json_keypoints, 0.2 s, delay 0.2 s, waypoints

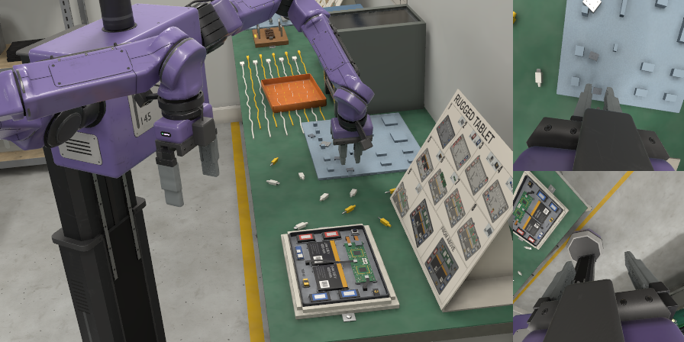R 370 -248 333, 0 0 -100, 0 -100 0, 94. L 342 437 46, -19 29 -94, 83 55 0, 26. Base. Camera 1003 -1065 882, -47 75 -46, 87 49 -8
{"right": {"points": [369.4, -248.5, 453.1, 369.5, -191.4, 333.1, 369.6, -305.4, 333.0]}, "left": {"points": [365.2, 401.7, 158.9, 361.3, 449.2, 46.4, 323.3, 423.9, 46.4]}, "base": [0.0, 0.0, 0.000]}

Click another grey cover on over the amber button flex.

{"right": {"points": [369.1, -248.4, 453.1, 369.2, -191.2, 333.2, 369.3, -305.2, 333.0]}, "left": {"points": [363.5, 406.0, 141.5, 358.7, 453.9, 29.2, 320.7, 428.6, 29.4]}, "base": [0.0, 0.1, 0.000]}
